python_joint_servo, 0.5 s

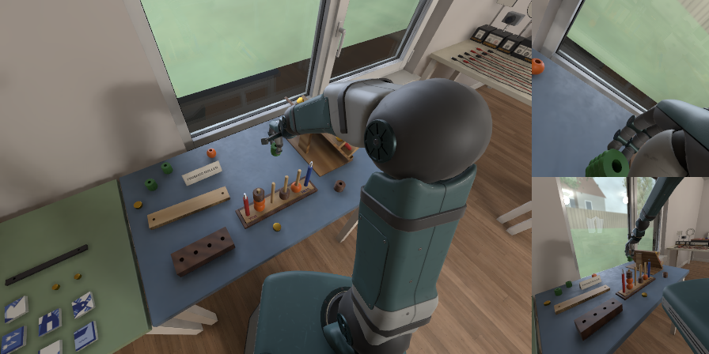R joints -22 18 114 10 0, 558 220 961, 1 1 -100, 93 37 1, 31, tips 15 22 124, 25 68 125, 6 69 125. Torso joints 588. Base. Camera 12 183 1530, 58 8 -81, 13 -99 0
arm.servo_j([-0.387, 0.323, 1.993, 0.172, 0.008])
arm.gripper.move(0.031)
arm.move_thumb(0.015, 0.022, 0.124)
arm.move_index(0.025, 0.068, 0.125)
arm.move_middle(0.006, 0.069, 0.125)
torso.move(0.588)
base.move(0.000, 0.000, 0.000)

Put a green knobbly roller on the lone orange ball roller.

arm.servo_j([-0.276, 0.030, 2.227, 0.241, 0.005])
arm.gripper.move(0.016)
arm.move_thumb(0.017, 0.042, 0.119)
arm.move_index(0.023, 0.058, 0.122)
arm.move_middle(0.006, 0.061, 0.122)
